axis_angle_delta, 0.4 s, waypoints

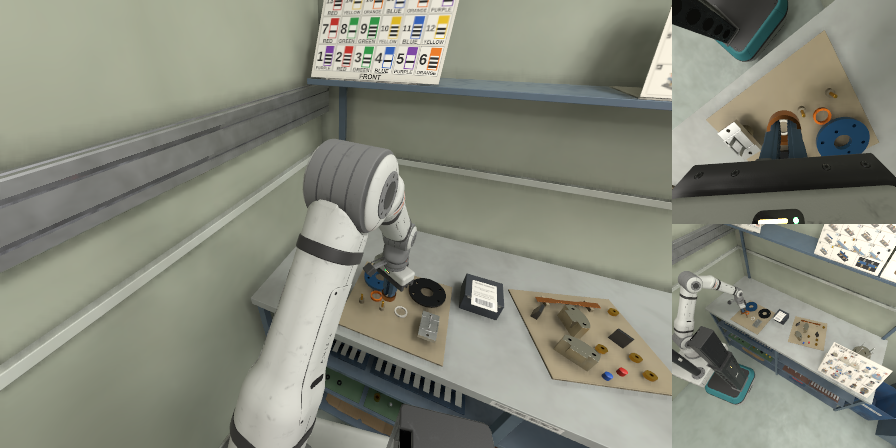R -99 -473 153, 0 0 -100, 75 -66 0, 9. Base. Head -77 36. Camera -56 67 780, 18 -79 -58, -98 -22 0

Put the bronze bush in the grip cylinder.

position: -7.1 -9.7 1.7; rotation: 0.99 -0.08 -0.15 0.1; gripper: 1.4
base: 0.0 0.0 0.0
